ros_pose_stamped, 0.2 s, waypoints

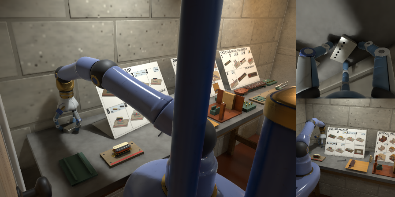R 670 181 18, 0 1 -100, 91 40 0, 72, tips 0 -44 147, 38 22 146, -38 22 147. Base. Camera -266 368 529, 77 -52 -38, -55 -83 2
pose: {position: {x: 0.6696, y: 0.1810, z: 0.0180}, orientation: {x: -0.545, y: -0.838, z: -0.003, w: 0.005}}
gripper: {position: 0.0716}
thumb: {thumb_x: 0.0000, thumb_y: -0.0441, thumb_z: 0.1470}
index: {index_x: 0.0379, index_y: 0.0220, index_z: 0.1464}
middle: {middle_x: -0.0376, middle_y: 0.0218, middle_z: 0.1467}
base: {forward: 0.0000, left: 0.0000, turn_left: 0.000}

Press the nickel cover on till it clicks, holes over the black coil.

pose: {position: {x: 0.6697, y: 0.1811, z: 0.0177}, orientation: {x: -0.546, y: -0.838, z: -0.003, w: 0.005}}
gripper: {position: 0.0588}
thumb: {thumb_x: 0.0000, thumb_y: -0.0351, thumb_z: 0.1470}
index: {index_x: 0.0309, index_y: 0.0180, index_z: 0.1464}
middle: {middle_x: -0.0306, middle_y: 0.0178, middle_z: 0.1467}
base: {forward: 0.0000, left: -0.0001, turn_left: 0.000}
